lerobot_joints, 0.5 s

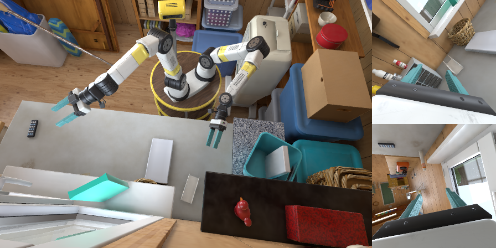R joints 61 -4 -14 87 -62 29 63, 124 -814 521, -17 -95 -27, 98 -18 0, 72. L joints 15 43 69 112 35 -19 39, 599 -291 261, 51 -80 -31, -53 -1 -85, 72. Camera 762 -603 1310, -31 24 -92, 62 79 0
{"right_j1.pos": 60.8, "right_j2.pos": -4.5, "right_j3.pos": -13.7, "right_j4.pos": 86.7, "right_j5.pos": -62.3, "right_j6.pos": 29.0, "right_j7.pos": 62.6, "right_grip.pos": 65, "left_j1.pos": 15.3, "left_j2.pos": 42.8, "left_j3.pos": 69.4, "left_j4.pos": 112.0, "left_j5.pos": 35.3, "left_j6.pos": -18.5, "left_j7.pos": 38.6, "left_grip.pos": 65}

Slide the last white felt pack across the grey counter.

{"right_j1.pos": 60.8, "right_j2.pos": -4.5, "right_j3.pos": -13.7, "right_j4.pos": 86.7, "right_j5.pos": -62.2, "right_j6.pos": 29.1, "right_j7.pos": 62.5, "right_grip.pos": 65, "left_j1.pos": -8.8, "left_j2.pos": 36.3, "left_j3.pos": 47.1, "left_j4.pos": 105.0, "left_j5.pos": 41.7, "left_j6.pos": -6.9, "left_j7.pos": 27.9, "left_grip.pos": 65}
